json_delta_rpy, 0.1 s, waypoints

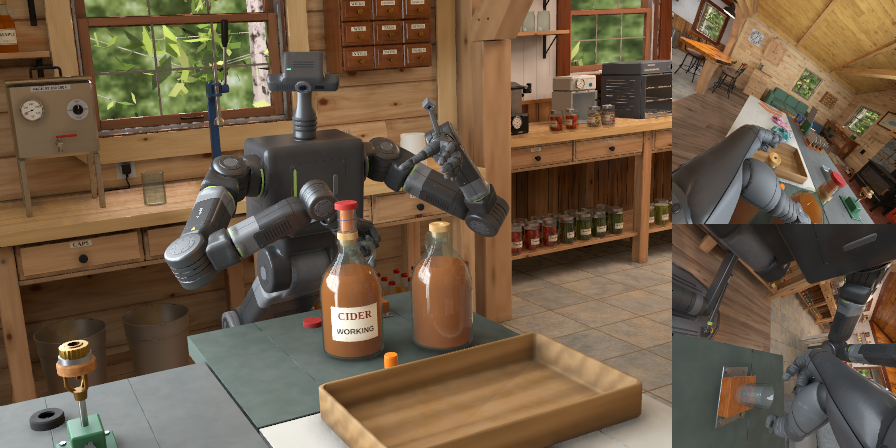R 366 -10 894, 33 36 -87, -74 67 0, 34, tips 15 13 124, 15 80 125, 6 44 74, -10 40 66, -21 39 59. L 472 78 1130, 26 -92 -29, -97 -23 -12, 96, tips 15 12 123, 21 -106 124, 4 -106 125, -13 -107 122, -28 -104 102. Base. Camera 1828 -832 1375, -87 44 -22, 46 88 -6

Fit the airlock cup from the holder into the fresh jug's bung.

{"right": {"position": {"x": 1.6, "y": -0.4, "z": -25.2}, "rotation": {"roll": 0.0, "pitch": 0.1, "yaw": -0.6}, "thumb": {"thumb_x": -0.9, "thumb_y": 0.5, "thumb_z": -0.1}, "index": {"index_x": 0.8, "index_y": -0.5, "index_z": 0.0}, "middle": {"middle_x": 0.0, "middle_y": 0.0, "middle_z": -0.7}, "ring": {"ring_x": 0.0, "ring_y": 0.0, "ring_z": 0.2}, "little": {"little_x": 0.2, "little_y": 0.0, "little_z": 0.0}}, "left": {"position": {"x": -0.1, "y": 0.4, "z": -0.1}}, "base": {"forward": 0.1, "left": 0.2, "turn_left": 0.0}}
